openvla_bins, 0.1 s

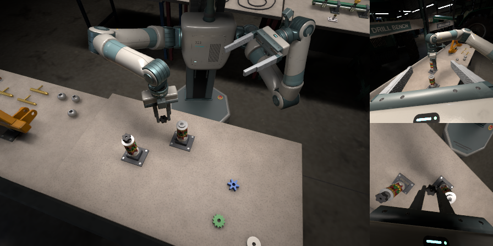R -94 -21 842, -1 55 83, 97 -20 14, 36. L 189 -231 702, -90 44 1, -37 -78 51, 128. Base. Camera 872, 0 -56 -83

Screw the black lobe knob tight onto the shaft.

142 128 124 128 116 110 56 128 128 128 128 128 128 255 128 128 128
